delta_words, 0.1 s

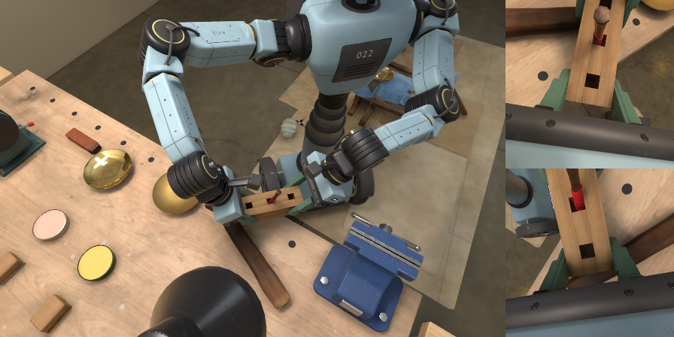R -40 631 287, 41 91 9, 22 0 -98, 50. L 64 632 310, -65 75 -14, -21 0 98, 50. Camera 714, -4 84 54, 100 4 0

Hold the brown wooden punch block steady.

R away 1 open 26 L right 1 near 1 tipaway 0 close 10
